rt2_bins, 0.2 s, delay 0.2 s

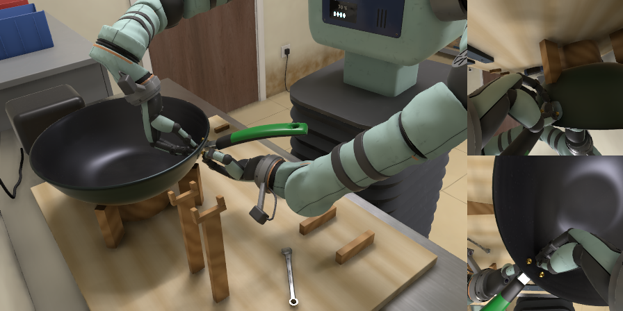R 498 -48 1006, -51 72 -46, 30 -36 -88, 0, tips 12 38 103, 18 44 105, 4 44 105. L 484 -34 995, 49 -73 48, 34 67 66, 0, tips 16 -30 90, 18 -46 92, 5 -36 56. Base. Camera 831 484 1397, -52 -65 -56, -75 66 -7

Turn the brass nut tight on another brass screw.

0 128 128 128 128 128 128 255 128 128 128 128 128 128 128 128 128 129 128 128 97 180 98 230 127 130 128 127 125 128 128 128 128 128 128 128
